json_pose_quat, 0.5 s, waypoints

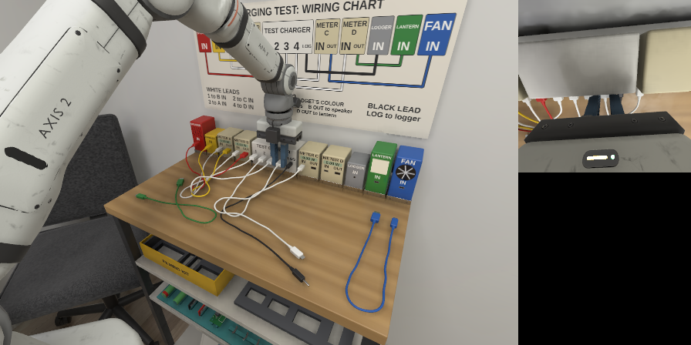R 531 -438 49, 4 -1 -100, -67 -74 -2, 16. Base. Camera -108 -260 398, 85 -16 -50, -21 -98 -5
{"arm": {"position": [0.531, -0.438, 0.049], "rotation": [0.003, -0.933, 0.359, -0.021], "gripper": 0.016}, "base": [0.000, 0.000, 0.000]}

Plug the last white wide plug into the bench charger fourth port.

{"arm": {"position": [0.537, -0.442, 0.049], "rotation": [0.004, -0.935, 0.355, -0.018], "gripper": 0.000}}
